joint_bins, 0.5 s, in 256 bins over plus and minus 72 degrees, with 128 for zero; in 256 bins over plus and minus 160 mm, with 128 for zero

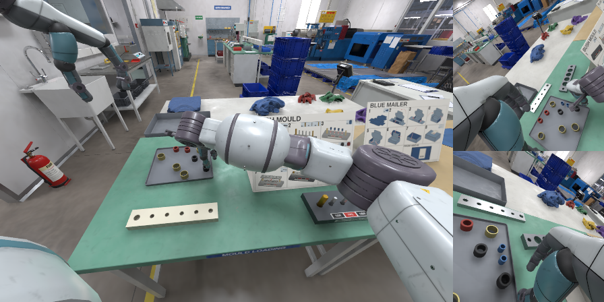R joints 109 -2 -88 98 43 -98 95, 626 303 927, 0 0 -100, 100 0 0, 22, tips 21 29 153, 22 87 155, 9 55 92. L joints 15 80 63 128 92 -103 29, 448 488 1254, 0 0 -100, -100 0 0, 75, tips 22 -10 153, 30 -106 155, 6 -105 154. Torso joints 413. Base. Head 26 39. Camera 221 37 1375, 70 33 -64, 43 -90 0

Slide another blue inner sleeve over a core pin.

127 117 126 107 126 134 126 46 128 128 128 128 128 128 128 128 128 128 128 128 128 128 128 128 161 128 128 128 128 128 128 128 128 128 127 128 128 128 128 128
